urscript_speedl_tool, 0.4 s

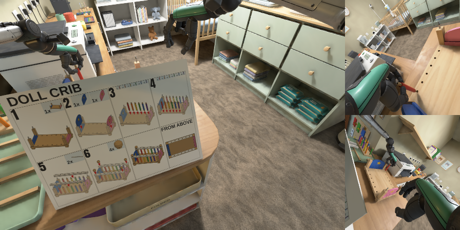R 6 198 491, -25 96 15, -81 -29 51, 34, tips 15 22 124, 24 71 125, 6 71 125, -10 40 66, -21 39 60. L -409 333 601, -2 100 2, -14 2 -99, 3, tips 18 -34 106, 18 -58 108, 6 -45 63, -10 -43 56, -22 -42 51. Base. Head 11 34. Camera 457, -3 71 70, 100 4 0

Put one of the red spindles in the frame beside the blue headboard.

speedl(in_tool([0.000, 0.000, 0.000, 0.00, 0.00, 0.00]), a=5) # right
rq_move(166) # right
set_thumb([0.000, 0.000, 0.000]) # right
set_index([0.000, 0.000, 0.000]) # right
set_middle([0.000, 0.000, 0.000]) # right
set_ring([0.000, 0.000, 0.000]) # right
set_little([0.000, 0.000, 0.000]) # right
speedl(in_tool([0.006, 0.000, 0.002, 0.00, 0.00, 0.00]), a=5) # left
rq_move(255) # left
set_thumb([0.000, 0.000, 0.000]) # left
set_index([0.000, 0.000, 0.000]) # left
set_middle([0.000, 0.000, 0.000]) # left
set_ring([0.000, 0.000, 0.000]) # left
set_little([0.000, 0.000, 0.000]) # left
set_base([0.000, 0.000, 0.000])
set_head([0.00, 0.00])
